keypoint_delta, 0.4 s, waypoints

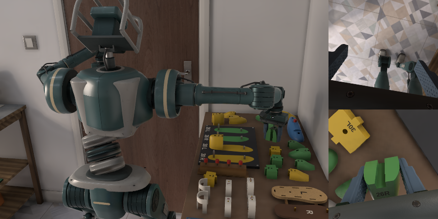R 461 664 1325, 1 100 1, -79 0 61, 49. L -337 488 1666, 0 100 0, 98 0 -21, 110. Base. Camera 716, -1 36 93, 100 4 0

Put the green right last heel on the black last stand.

R477431510495499517503500481 L500500500 B500500500
